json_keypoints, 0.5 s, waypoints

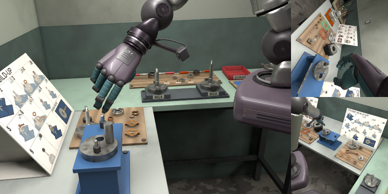R 372 407 236, 51 14 -85, -28 96 0, 31, tips 15 23 124, 23 70 125, 6 70 125, -10 40 66, -21 39 60. Base. Camera -17 837 491, 50 -77 -40, -84 -53 -4
{"arm": {"points": [311.5, 390.4, 338.2, 379.4, 382.7, 236.3, 365.2, 432.0, 236.0], "thumb": [14.7, 23.4, 124.3], "index": [23.4, 69.9, 125.3], "middle": [6.4, 69.7, 125.2], "ring": [-9.7, 40.0, 66.0], "little": [-21.1, 38.8, 59.9]}, "base": [0.0, 0.0, 0.000]}

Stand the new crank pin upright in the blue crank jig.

{"arm": {"points": [373.8, 407.1, 321.9, 383.0, 385.5, 201.9, 366.4, 429.3, 201.9], "thumb": [15.1, 25.1, 124.2], "index": [23.4, 67.5, 125.2], "middle": [6.3, 68.2, 125.7], "ring": [-9.7, 40.0, 65.4], "little": [-21.3, 38.9, 60.1]}}
